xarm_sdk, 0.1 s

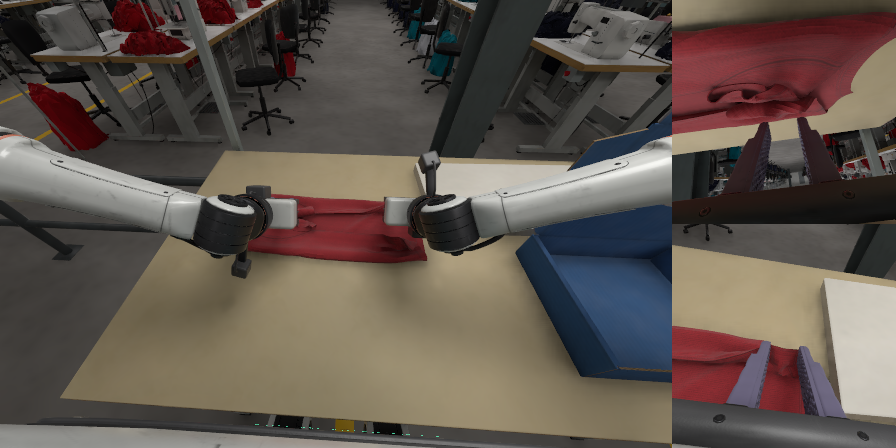R 562 -135 868, 79 -1 -62, -1 -100 0, 34. L 539 151 878, 79 0 -61, 0 100 0, 34. Base. Head 3 49. Camera 148 4 1259, 66 3 -75, 5 -100 0
right.set_servo_cartesian([562.5, -134.6, 867.6, 179.8, -51.9, -0.5])
right.set_gripper_position(227)
left.set_servo_cartesian([539.2, 150.6, 878.1, 179.8, 52.4, 179.7])
left.set_gripper_position(227)
base.move(0.0, 0.0, 0.0)
head.move(2.9, 48.7)

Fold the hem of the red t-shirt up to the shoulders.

right.set_servo_cartesian([559.5, -142.8, 884.3, 179.4, -47.4, -0.2])
right.set_gripper_position(253)
left.set_servo_cartesian([532.4, 155.3, 894.6, 180.1, 48.9, 179.9])
left.set_gripper_position(253)
base.move(-0.2, 0.0, 0.0)
head.move(3.0, 48.7)
